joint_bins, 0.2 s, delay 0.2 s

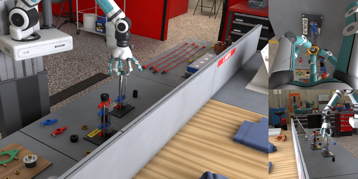R joints -38 30 108 0 42 72, 456 313 1038, 0 0 -100, 84 -55 0, 27, tips 0 -21 132, 104 -34 136, 13 17 132, -13 17 132, -51 -16 154. Torso joints 812. Camera 1576 -612 1670, -66 60 -44, 65 75 5

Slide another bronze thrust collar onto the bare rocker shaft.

128 131 128 128 124 128 19 128 128 128 128 128 128 128 128 128 128 128 128 128 128 128 128
